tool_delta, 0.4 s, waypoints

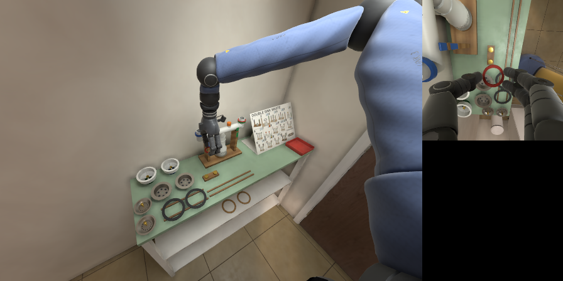R -9 464 531, -1 100 0, 48 1 -88, 42, tips 0 -33 176, 15 32 178, -15 32 178. Base. Head -8 38. Camera 719, 0 62 79, 100 0 0

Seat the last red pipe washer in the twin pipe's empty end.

R517412436500501500499t500501500i500499500m500500500 B500500500 E501500
